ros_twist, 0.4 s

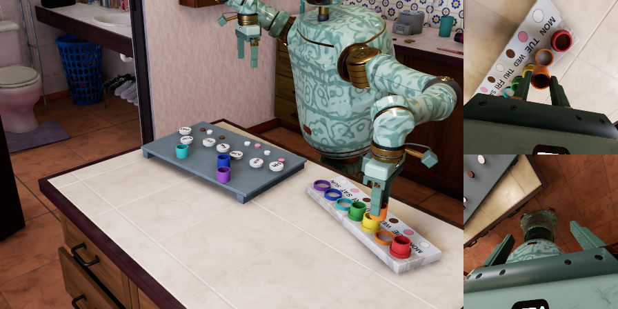R 354 -96 224, 0 0 -100, 0 -100 0, 110. L 354 697 104, 0 -1 -100, 83 55 -1, 35. Base. Camera 974 1478 701, -30 -84 -44, -94 34 -1

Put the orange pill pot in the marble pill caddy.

right_twist: {linear: {x: 0.000, y: 0.000, z: 0.000}, angular: {x: 0.00, y: 0.00, z: 0.00}}
right_gripper: {position: 0.110}
left_twist: {linear: {x: -0.023, y: 0.043, z: -0.007}, angular: {x: 0.00, y: 0.00, z: 0.00}}
left_gripper: {position: 0.033}
cmd_vel: {linear: {x: 0.000, y: 0.000}, angular: {z: 0.000}}
